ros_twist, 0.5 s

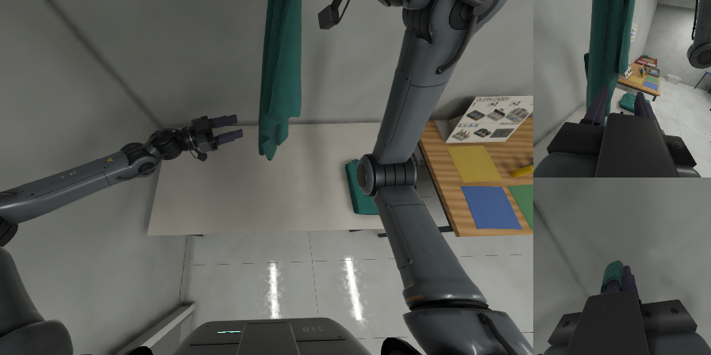R 687 -70 990, 91 42 -4, 42 -91 0, 7. L 566 83 628, 33 -94 -6, -94 -33 1, 49. Base. Camera 216 -2 1085, 36 -1 -93, -3 -100 0

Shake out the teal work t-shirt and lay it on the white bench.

right_twist: {linear: {x: 0.000, y: 0.000, z: 0.000}, angular: {x: 0.00, y: 0.00, z: 0.00}}
right_gripper: {position: 0.004}
left_twist: {linear: {x: 0.060, y: -0.108, z: 0.034}, angular: {x: -0.11, y: -0.03, z: -0.40}}
left_gripper: {position: 0.046}
cmd_vel: {linear: {x: 0.000, y: 0.000}, angular: {z: 0.000}}
